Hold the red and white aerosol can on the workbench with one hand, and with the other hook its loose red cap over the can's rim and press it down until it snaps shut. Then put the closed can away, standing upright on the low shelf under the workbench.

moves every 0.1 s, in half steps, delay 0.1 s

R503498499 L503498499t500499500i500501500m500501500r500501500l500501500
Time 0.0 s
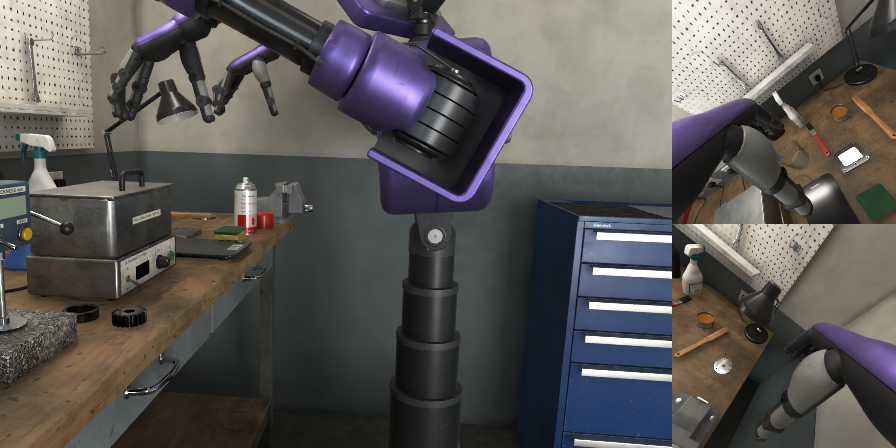C510 R420485745500600500401500511168t526482716i537682718m507683719r478684713l451681680e544487772 L395495590500600500599500490168t526519716i537318718m507317719r478316713l451319680e428437466

R503498499 L511504510500504500500t500491501i500509501m500509500r500509500l500507504
L521516524500508500500t500488501i500514501m500512500r500512500l500508504
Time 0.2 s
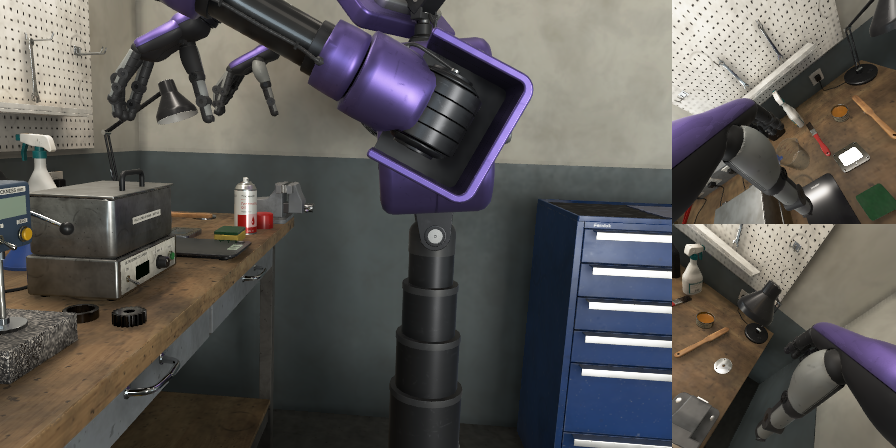C510 R419485745500600500401500511168t526482716i537682718m507683719r478684713l451681680e544487772 L395495590500600500599500489168t527517716i537319719m507318719r478317713l451320680e428437466

L536530545500516500500t500485501i500514500m500512500r500512500
L547540562499522502500t500487500i500512500m500512500r500512500l501507504
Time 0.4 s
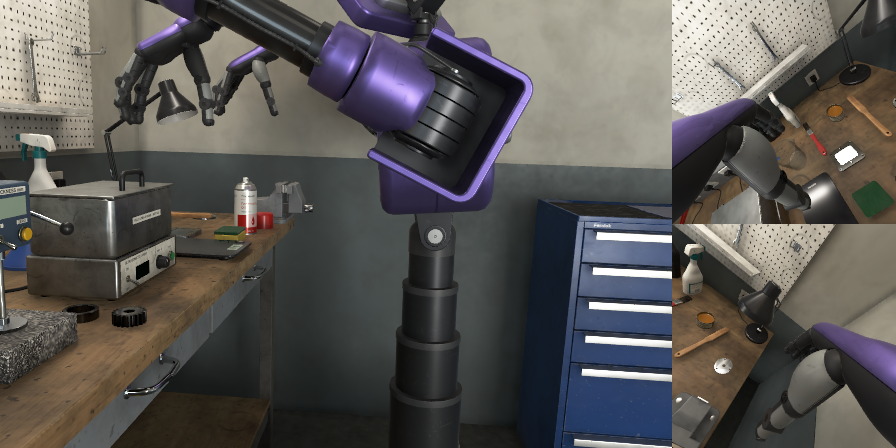C510 R420485745500600500401500511168t526482716i537682718m507683719r478684713l451681680e544487772 L398497594500600500599500485153t527508717i537330720m507327719r478326713l451328685e427438467

L554548570499524502500t500487500i500512500m500512500r500512500l500509504e484534546
L561552575500526500500t500487500i500513500m500512500r500512500l500511504e484538546
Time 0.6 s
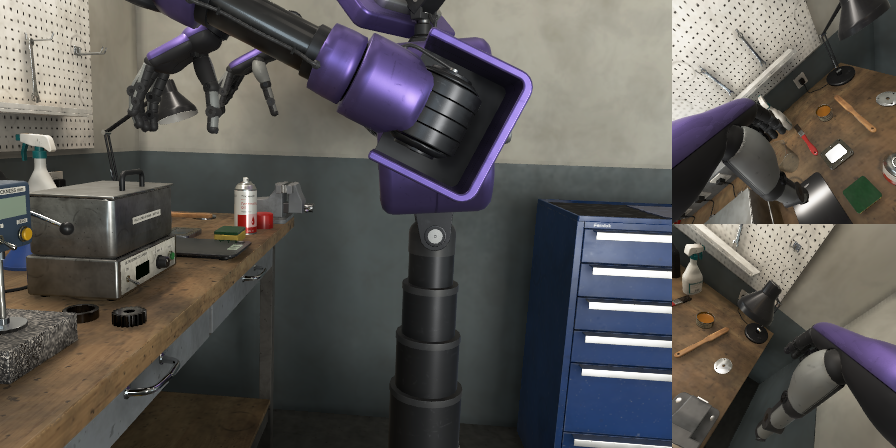C510 R419485745500600500401500511168t526482716i537682718m507683719r478684713l451681680e544487772 L403502601500600499597500477137t527499718i537338719m507334719r478334713l452332687e426440471

L561552575502528501500t500487500i500512500m500512500r500512500l500508503e482544545
L559552574503528499500t500488500i500512500m500512500r500512500l500511502e482548545
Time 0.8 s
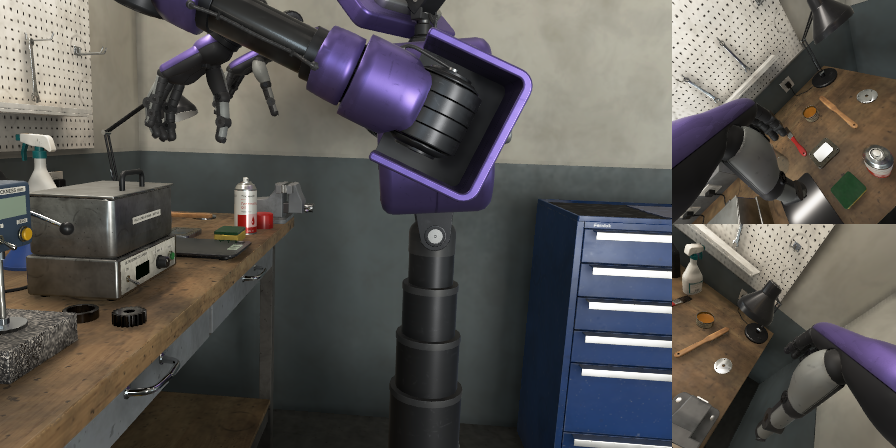C510 R420485745500600500401500511168t526482716i537682718m507683719r478684713l451681680e544487772 L409508609499600498594500467120t527491718i537347719m507342719r478342713l453343691e425442477

L560552577503528499500t500490500i500512500m500512500r500512500l499509500e483550543
L560554577503528499500t500490500i500505500m500512500r500512500e485552544
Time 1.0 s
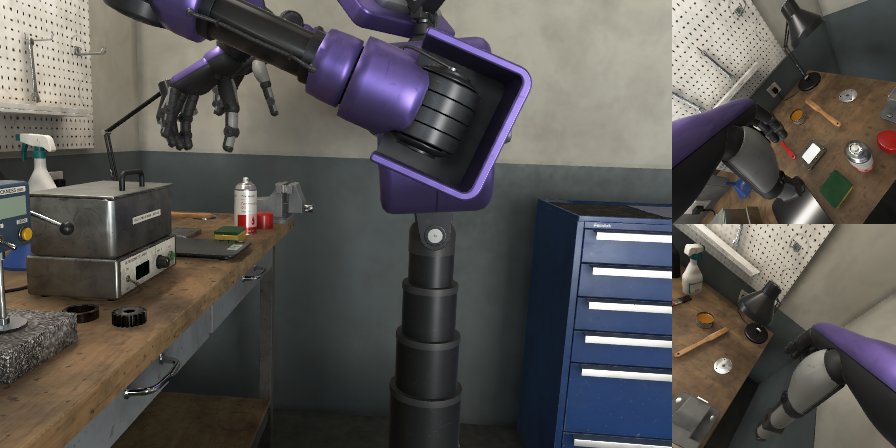C510 R420485745500600500401500511168t526482716i537682718m507683719r478684713l451681680e544487772 L415513617500600498590499457105t527483718i537354719m507350719r478350713l453351693e425445483

L561554575504526500500t500497500i500505500m500505500r500505500e486552545
L561552574504526500500t500498500i500503500m500505500r500505500e487554543
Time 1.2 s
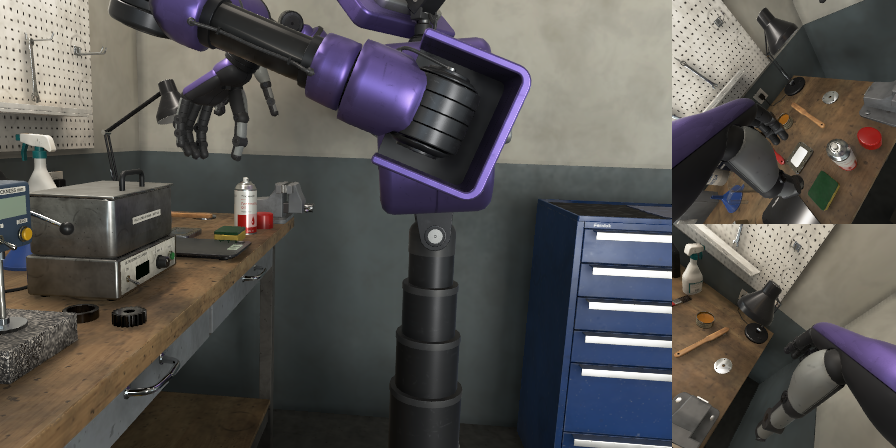C510 R420485745500600500401500511168t526482716i537682718m507683719r478684713l451681680e544487772 L421519625499600497585499448093t527477718i536358719m507358719r478357713l452355692e424448489

L561552574504526500500t500501500i500501500m500501500l500502499e492546543
L561552575505528498500t500492500i500504500m500503500e503516539
